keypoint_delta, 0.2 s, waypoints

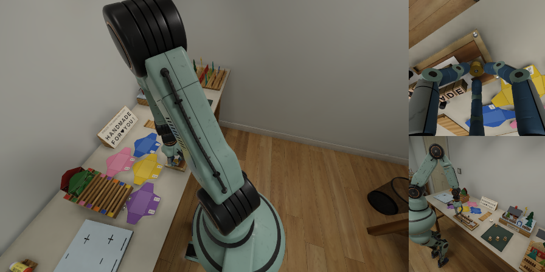R -144 674 403, -1 100 0, -97 -1 -25, 26, tips 0 -21 147, 18 11 147, -18 10 147. Base. Head -73 51. Camera 728, 0 77 64, 100 0 0

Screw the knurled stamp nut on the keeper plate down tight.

R500500499491500520509500484t500500500i500500500m500500500 B500500500 E500500
